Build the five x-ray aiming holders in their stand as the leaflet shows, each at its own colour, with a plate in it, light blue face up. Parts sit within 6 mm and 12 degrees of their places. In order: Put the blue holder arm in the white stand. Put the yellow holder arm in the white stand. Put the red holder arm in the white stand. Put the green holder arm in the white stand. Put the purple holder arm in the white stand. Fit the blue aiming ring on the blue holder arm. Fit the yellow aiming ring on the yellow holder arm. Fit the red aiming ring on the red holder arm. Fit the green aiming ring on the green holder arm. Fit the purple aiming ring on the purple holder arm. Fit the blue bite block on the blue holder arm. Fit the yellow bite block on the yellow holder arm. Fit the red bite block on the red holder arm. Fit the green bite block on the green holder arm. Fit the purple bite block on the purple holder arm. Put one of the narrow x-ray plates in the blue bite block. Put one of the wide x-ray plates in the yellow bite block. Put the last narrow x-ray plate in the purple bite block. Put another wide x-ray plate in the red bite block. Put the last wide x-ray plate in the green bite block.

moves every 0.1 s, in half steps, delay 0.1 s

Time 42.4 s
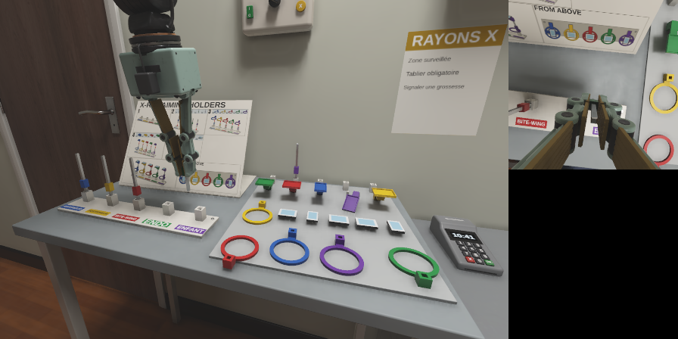C518 R454539379506599514595498469013e425352317

R452514481
R470510490
R486506495
R497502500
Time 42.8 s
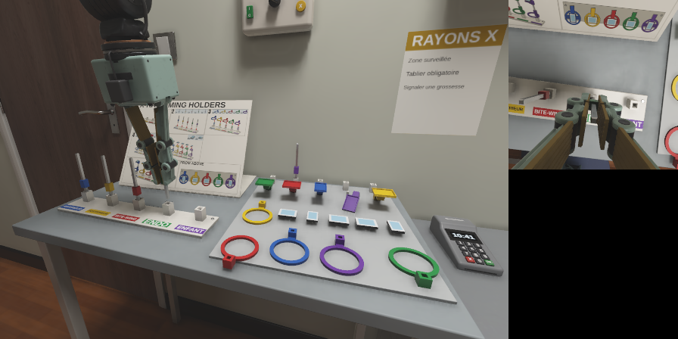C518 R446542376505599514595499470013e422352317

hold
hold
R501508502
R501518502501500502500
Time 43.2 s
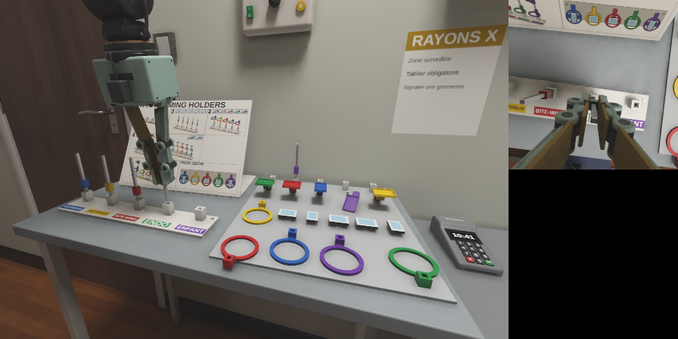C518 R446543377504599514595500470013e423352318

R501522502
R500520500500496500500
R500522500500490500500
R500528500500488500500
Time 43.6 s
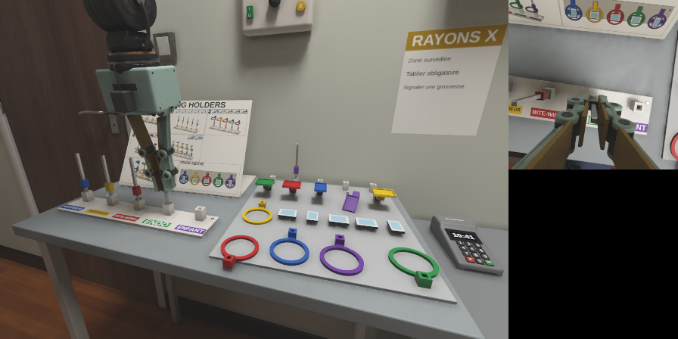C518 R446548376503599514597501474013e425355323

R501526502500492500500
R501518502500496500500
R501508502500498500500
hold
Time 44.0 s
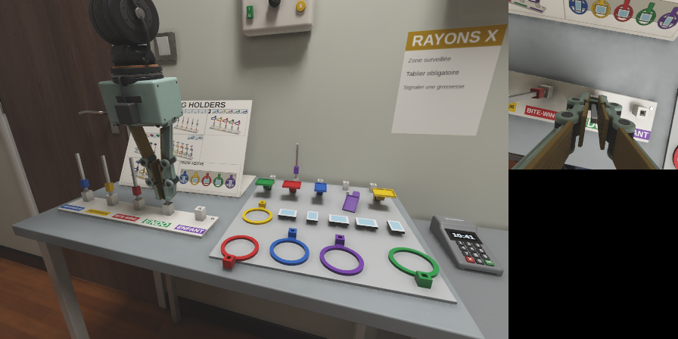C518 R446551376502599514597501477013e428357327

hold
R500502500502500499517
hold
hold
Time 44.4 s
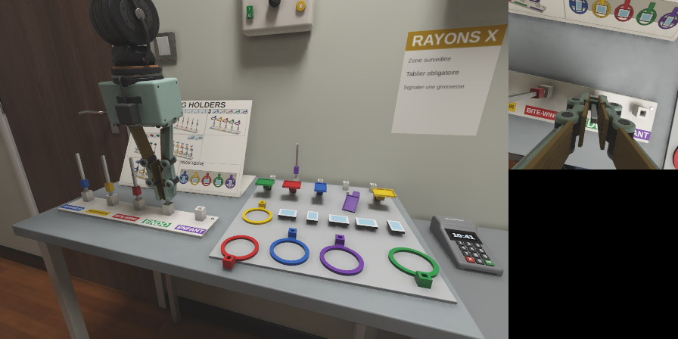C518 R446552377503599514597501477022e428357327

hold
hold
hold
R498492494
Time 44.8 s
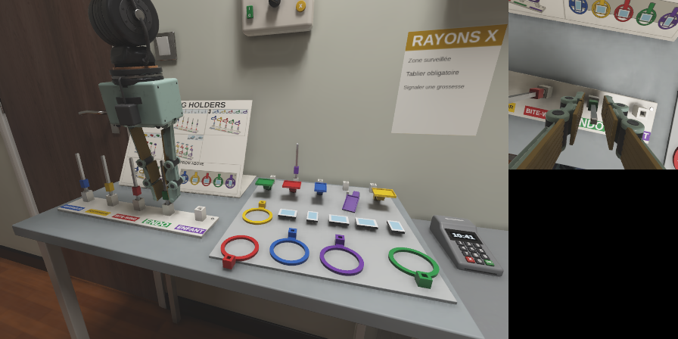C518 R446552376503599514597501477030e428357327

R494478482
R494458466
R501440456
R520434457
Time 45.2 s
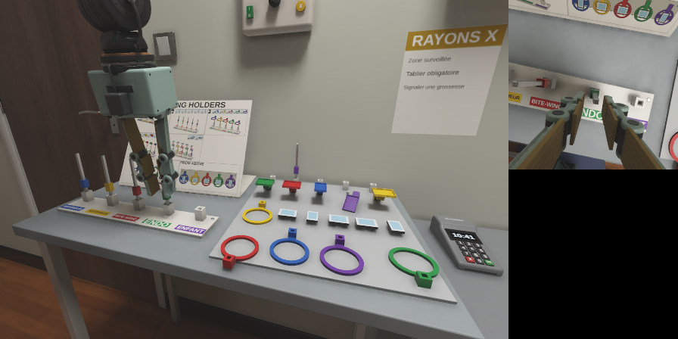C518 R446541369503599515597501477030e423351315

R542442473498502501500
R566460500
R584480523497502500500
R595498540
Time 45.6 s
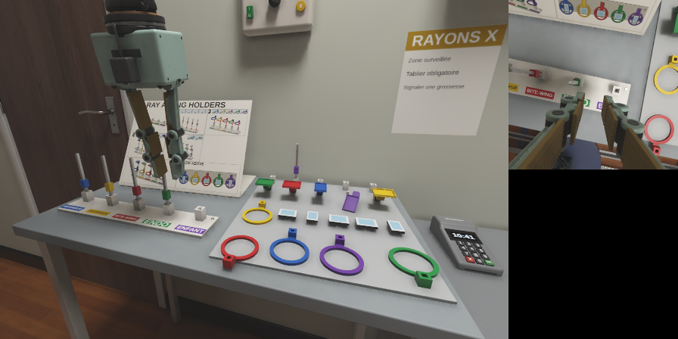C518 R459533369502599515597502476030e426348305

R596508549
R594514553498502497500
R594514553
R593514552
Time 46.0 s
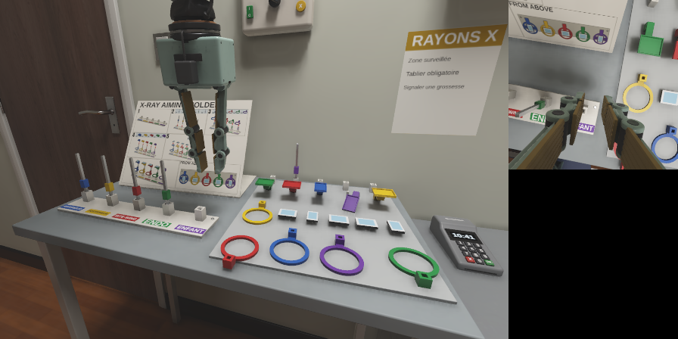C518 R479535379501599513597502476030e439354314

R592514553502502496500
R593514554
R594514553
R593516554504502495500
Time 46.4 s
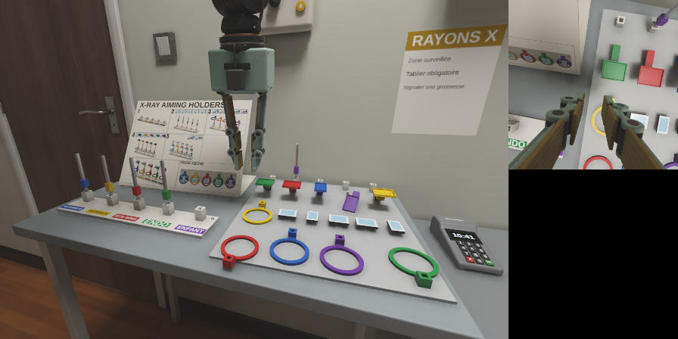C518 R499538391501599513597502475030e451362323

R590518557
R587518559
R586520562502502496500
R575524561
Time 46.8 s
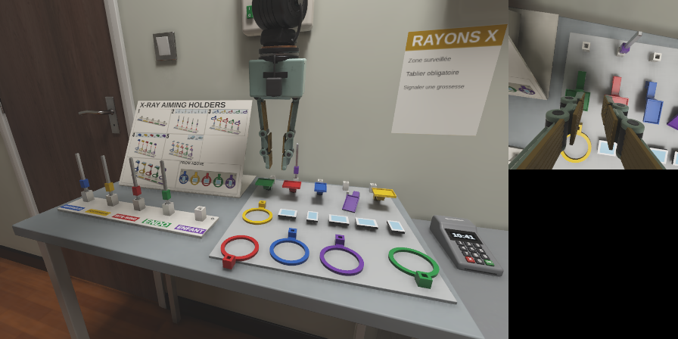C518 R518541403501599513597502474030e463372331

R559526556504502495500
R541522547
R524518534
R512512521
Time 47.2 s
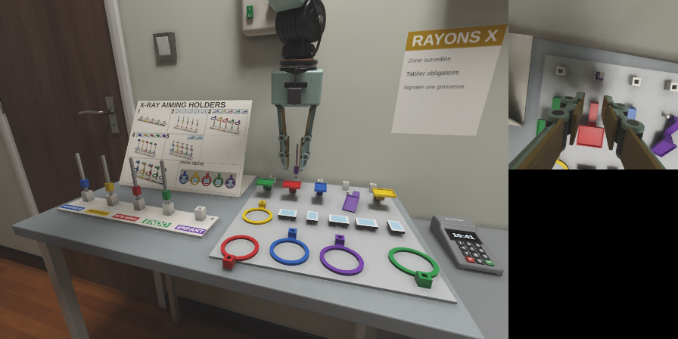C518 R528546413502599513596501473030e469381338

hold
hold
hold
R504510515
